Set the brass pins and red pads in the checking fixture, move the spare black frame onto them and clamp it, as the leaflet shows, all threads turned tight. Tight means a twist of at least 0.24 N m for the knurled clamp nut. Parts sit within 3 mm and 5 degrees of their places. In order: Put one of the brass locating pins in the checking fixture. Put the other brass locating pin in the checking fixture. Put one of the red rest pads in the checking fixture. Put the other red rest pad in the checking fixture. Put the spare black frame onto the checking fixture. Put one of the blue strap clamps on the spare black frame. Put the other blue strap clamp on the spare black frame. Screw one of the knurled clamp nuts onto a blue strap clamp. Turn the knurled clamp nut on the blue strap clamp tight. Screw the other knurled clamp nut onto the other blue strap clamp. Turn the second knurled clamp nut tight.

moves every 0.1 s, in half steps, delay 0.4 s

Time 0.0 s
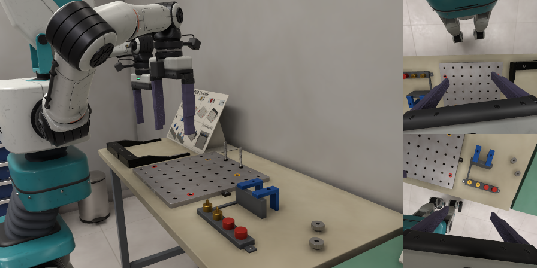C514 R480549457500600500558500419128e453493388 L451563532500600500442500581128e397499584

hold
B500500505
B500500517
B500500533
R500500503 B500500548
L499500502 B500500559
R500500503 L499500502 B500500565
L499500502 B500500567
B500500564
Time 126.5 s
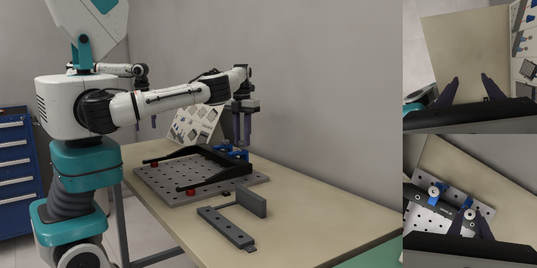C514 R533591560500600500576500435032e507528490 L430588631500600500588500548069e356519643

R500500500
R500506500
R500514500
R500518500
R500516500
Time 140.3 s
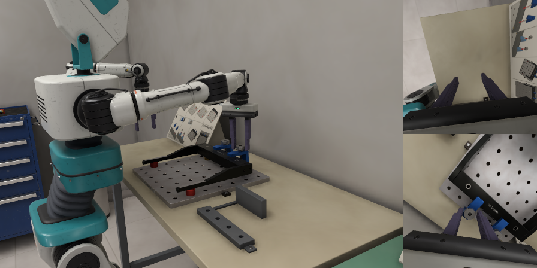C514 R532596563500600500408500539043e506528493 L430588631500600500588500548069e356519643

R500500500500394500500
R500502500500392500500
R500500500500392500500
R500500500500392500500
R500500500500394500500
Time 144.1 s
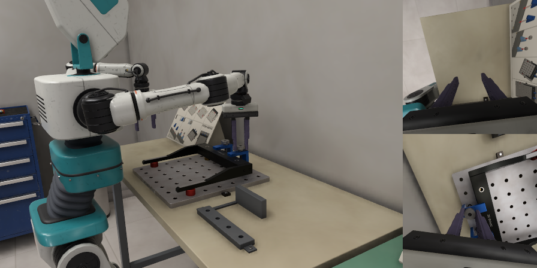C514 R532596563500600500400500506032e506529492 L430588631500600500588500548069e356519643

R502500501500608500500
R502500501498608499500
R502500501498608499500
R502500501498608499500
R502500501498606499500
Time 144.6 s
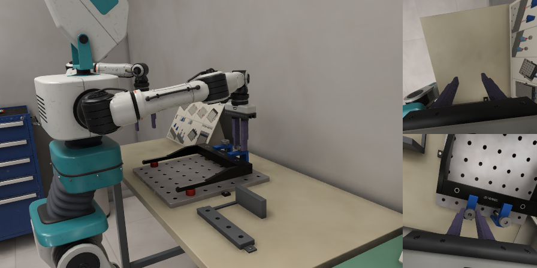C514 R532596563499600500453500588032e506527492 L430588631500600500588500548069e356519643

R502500501500606500500e497488500
R502500501500608500500
R502500501500608500500
R500500500500606500500
R500500500500600500511
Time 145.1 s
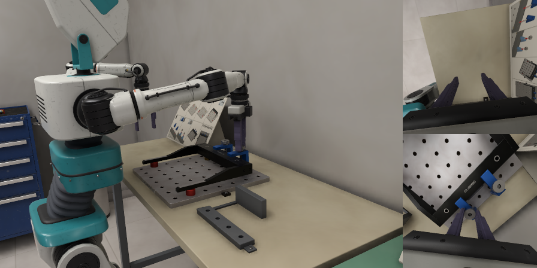C514 R532596563500600500552500586032e506526493 L430588631500600500588500548069e356519643

R500500500500562500500
R500500500500520500500
hold
hold
hold
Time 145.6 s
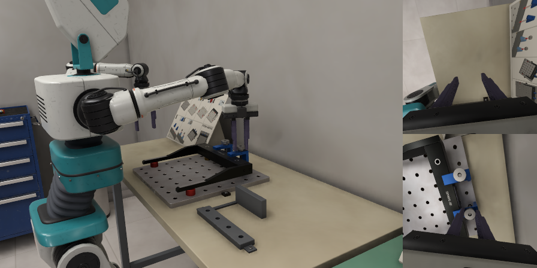C514 R532596563500600500600500502032e505524493 L430588631500600500588500548069e356519643

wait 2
R500500500500456500500
R500500500500410500500
R500500500500394500500
R501500498500392500500
R501500498500392500500
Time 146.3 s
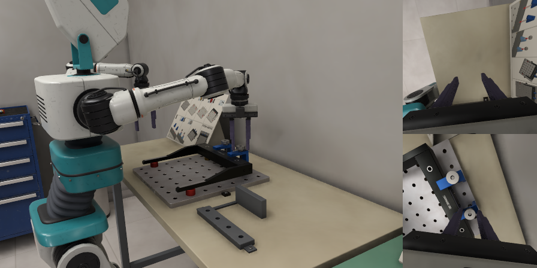C514 R532596563500600500600500493043e505524493 L430588631500600500588500548069e356519643

R500500500500394500500
R500500500500394500500
R499500502500392500500
R500502500500392500500
R500502500501392498500
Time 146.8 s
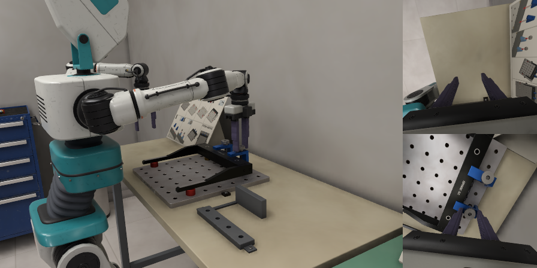C514 R532596563500600500563500578043e506526492 L430588631500600500588500548069e356519643

R500500500501394498500
R500500500500394500500
R502500501500392500500
R500500503500392500500
R500500500500394500500
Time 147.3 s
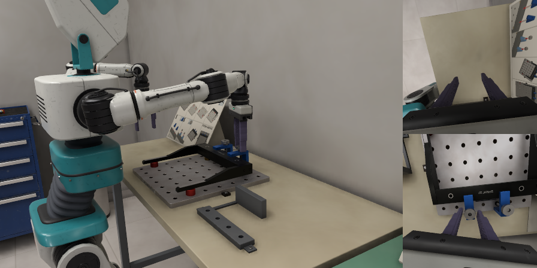C514 R532596563500600500466500594043e506528492 L430588631500600500588500548069e356519643

R500500500500394500500e500498500
R500500500500392500500
R500500500500392500500
R498500499500394500500
R500500500500394500500
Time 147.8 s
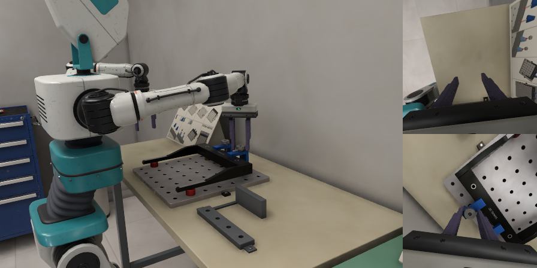C514 R532596563500600500402500520043e506529492 L430588631500600500588500548069e356519643

R500500500500392500500
R500500500500392500500
R500500500498394499500
R500500500498394499500
R500500500499392502500
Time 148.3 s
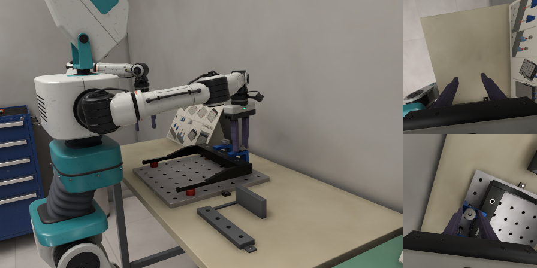C514 R532596563500600500432500426043e506530492 L430588631500600500588500548069e356519643

R500500500499392502500
R500500500500392500500
R500500500500400500500
R500500500500440500500
R500500500500480500500
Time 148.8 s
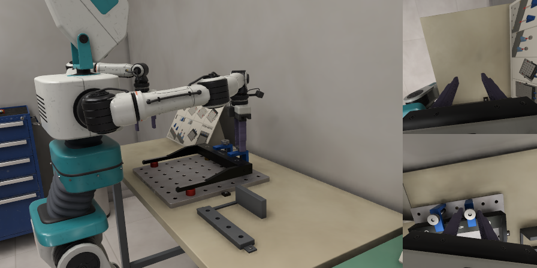C514 R532596563500600500529500404043e506531492 L430588631500600500588500548069e356519643

hold
R500500500500500500460
R500500500500500500460
R500500500500500500460
hold
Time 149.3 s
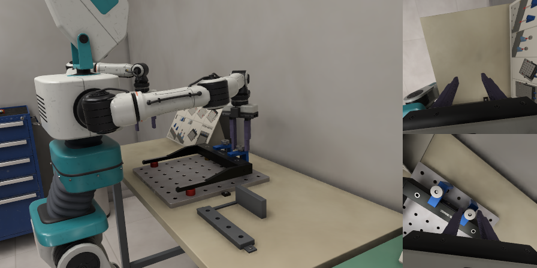C514 R532596563500600500583500444043e506531492 L430588631500600500588500548069e356519643

R500500500500502500463
hold
hold
hold
hold
hold
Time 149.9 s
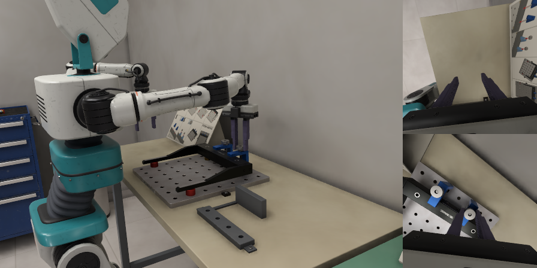C514 R532596563500600500583500444032e506531492 L430588631500600500588500548069e356519643

hold
R500500500500544500500
R500500500500590500500
R500500500500606500500
R500500500500608500500e498488499
R500500500498608499500
R500500500498606499500
R500500500500606500500
R500500500500608500500
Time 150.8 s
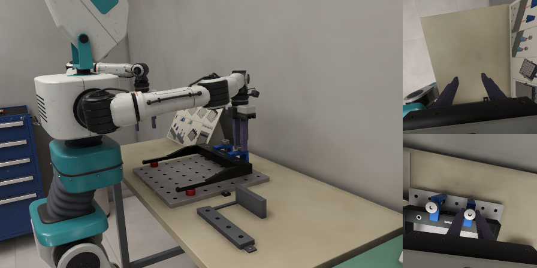C514 R532596563500600500542500409032e506531492 L430588631500600500588500548069e356519643

R500500500500608500500
R500500500500608500500
R499500502500608500500
R500500503500606500500
R502500501500606500500
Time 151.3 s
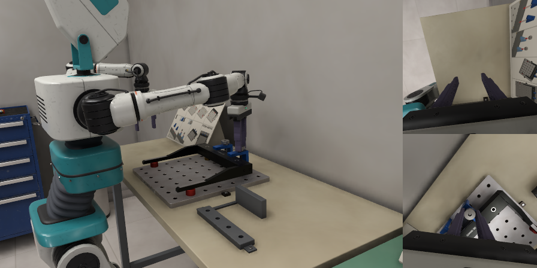C514 R532596563500600500444500417032e506529492 L430588631500600500588500548069e356519643

R502500501500608500500
R502500501500608500500
R502500501500608500500
R502500501500608500500
R502500501500608500500
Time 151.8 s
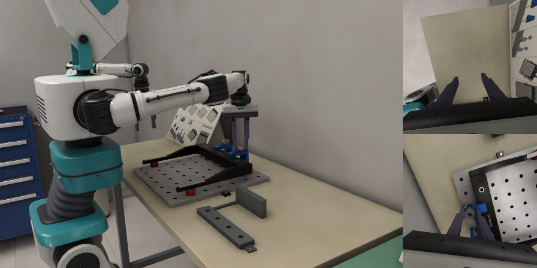C514 R532597563500600500400500505032e506529492 L430588631500600500588500548069e356519643

R502500501500606500500
R502500501500606500500
R502500501500608500500e499490502
R502500501498608499500
R502500501498608499500
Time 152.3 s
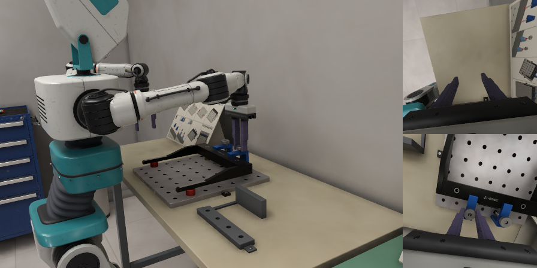C514 R532597563500600500454500589032e506528492 L430588631500600500588500548069e356519643

R502500501500608500500
R503500500500608500500
R503500500500606500500
R500500500500606500500
R500500500500600500511
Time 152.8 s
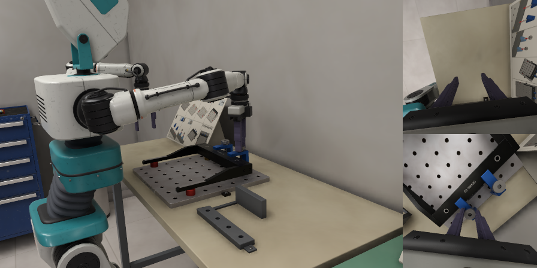C514 R532597563500600500552500586032e506526493 L430588631500600500588500548069e356519643

R500500500500562500500
R500500500500522500500
hold
hold
hold
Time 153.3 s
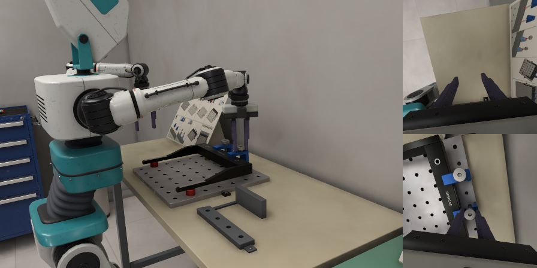C514 R532597563500600500600500502032e505525493 L430588631500600500588500548069e356519643

hold
hold
R501500498500454500500
R501500498500410500500
R500500500500396500500
R499500502500394500500
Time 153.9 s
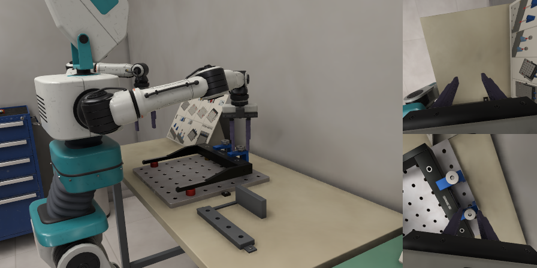C514 R532597563500600500600500493043e505525493 L430588631500600500588500548069e356519643

R500500500500394500500
R500500500500394500500e498496499
R500500500500394500500
R500500500500394500500
R500500500500394500500
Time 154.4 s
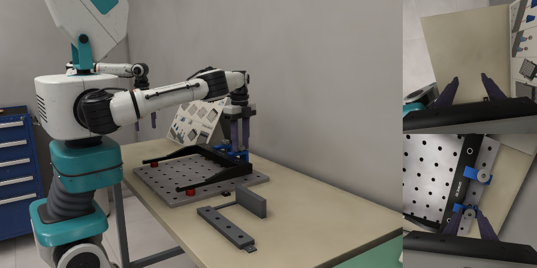C514 R532597563500600500571500570043e506526492 L430588631500600500588500548069e356519643

R500500500501394498500
R500500500500394500500
R500500500500394500500
R500500500500394500500
R500500500500394500500
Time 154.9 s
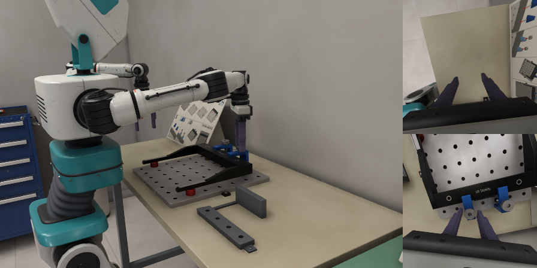C514 R532597563500600500478500598043e506527493 L430588631500600500588500548069e356519643

R500500500500394500500
R500500500500394500500
R500502500500394500500
R500502500500402500500
R500500500500438500500
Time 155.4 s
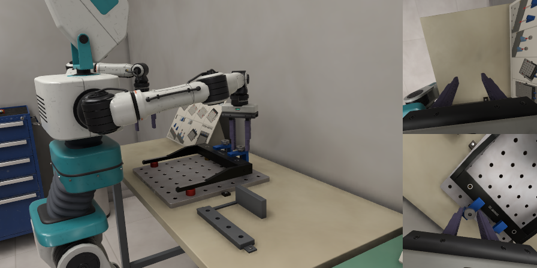C514 R532597563500600500405500533043e506528492 L430588631500600500588500548069e356519643

hold
hold
R500500500500500500460
R500500500500500500460
R500500500500502500460
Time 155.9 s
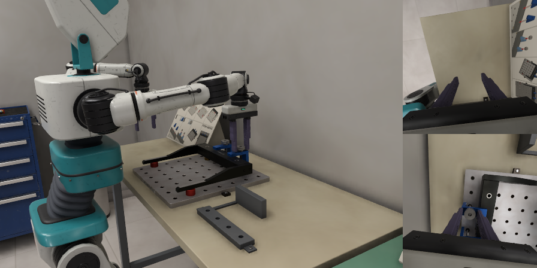C514 R532597563500600500410500456043e506530492 L430588631500600500588500548069e356519643

hold
R500500500500500500490
R500500500500500500490
R500500500500500500490
hold
hold
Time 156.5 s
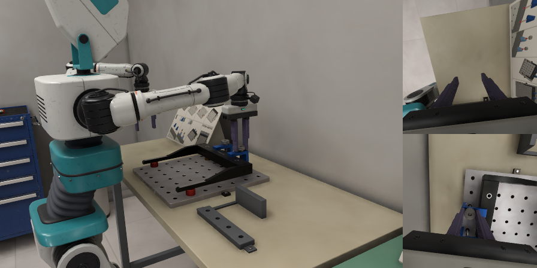C514 R532597563500600500410500456032e506530492 L430588631500600500588500548069e356519643

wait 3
R500500500500546500500
R500500500500592500500
R500500500500608500500
R500500500500608500500
R500500500500608500500e499492504
R500500500500608500500
R500500500500610500500
R500500500500610500500
